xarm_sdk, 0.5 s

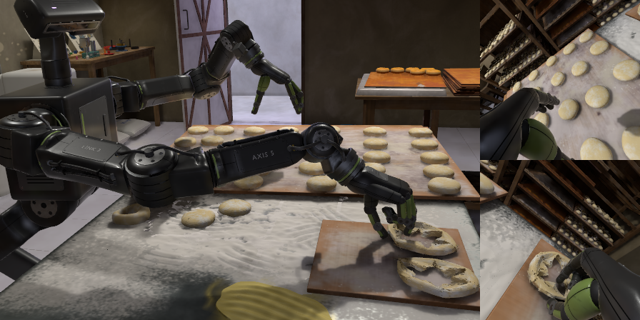R 764 -258 28, 21 -3 -98, 97 -14 21, 14, tips 16 26 124, 15 67 125, 6 44 74, -10 40 66, -21 39 60. L 531 184 165, 0 0 -100, -100 0 0, 96, tips 15 12 123, 21 -106 124, 4 -106 125, -13 -107 122, -28 -104 102. Base. Camera 581 -1096 439, -11 95 -31, 99 11 -4
right.set_servo_cartesian([764.1, -258.1, 28.1, 167.9, -0.2, 81.6])
right.set_gripper_position(127)
right.move_thumb(15.5, 25.8, 124.1)
right.move_index(15.3, 66.9, 125.1)
right.move_middle(6.4, 43.5, 74.1)
right.move_ring(-9.7, 39.9, 65.7)
right.move_little(-21.2, 39.4, 59.6)
left.set_servo_cartesian([530.5, 184.5, 165.4, 179.9, 0.0, -90.0])
left.set_gripper_position(850)
left.move_thumb(15.1, 12.0, 123.1)
left.move_index(21.1, -105.7, 124.2)
left.move_middle(4.0, -106.2, 125.3)
left.move_ring(-12.5, -106.9, 121.5)
left.move_little(-28.1, -104.4, 102.2)
base.move(0.0, 0.0, 0.0)

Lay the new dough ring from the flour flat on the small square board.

right.set_servo_cartesian([754.1, -255.6, 60.1, 168.5, -0.2, 80.3])
right.set_gripper_position(83)
right.move_thumb(15.3, 32.1, 124.3)
right.move_index(15.8, 59.4, 125.1)
right.move_middle(6.4, 43.5, 74.0)
right.move_ring(-9.8, 39.9, 65.7)
right.move_little(-21.8, 39.2, 58.9)
left.set_servo_cartesian([531.2, 184.2, 165.1, 179.9, 0.1, -90.0])
